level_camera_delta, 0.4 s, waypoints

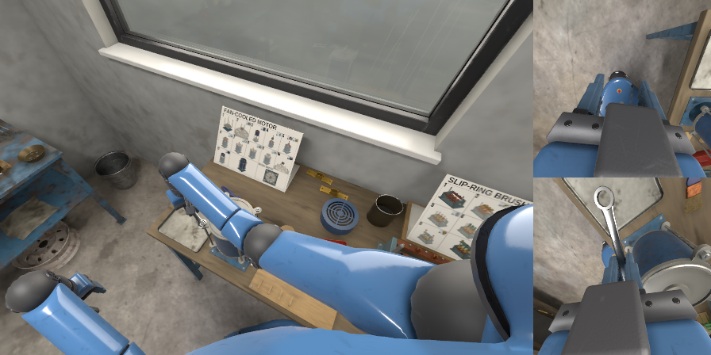R -250 699 395, -3 100 -2, 80 4 60, 14. L -495 731 126, -14 99 10, 58 0 81, 58. Base. Head -13 53. Camera 953, 0 79 61, 100 0 0

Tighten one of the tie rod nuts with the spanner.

R502499506504496497486 L503499503500500500500 B500500499 E501500
